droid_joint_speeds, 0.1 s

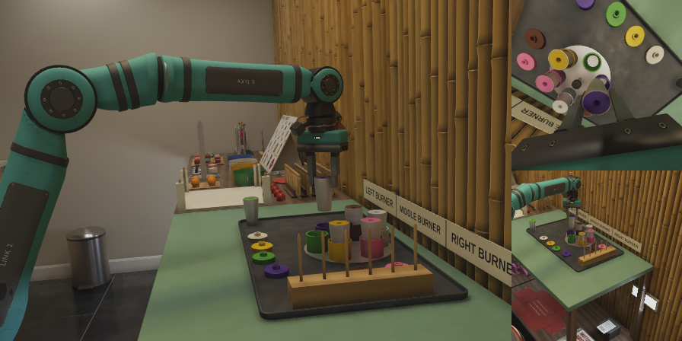R joints -36 18 76 0 85 -34, 693 461 963, 0 -1 -100, -94 34 0, 45. Base. Camera 806 -617 1168, -25 96 -15, 97 24 -6

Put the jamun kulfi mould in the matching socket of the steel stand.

[-0.01, 0.02, 0.07, 0.00, -0.09, 0.01, 0.64, 0.000, 0.000, 0.00]
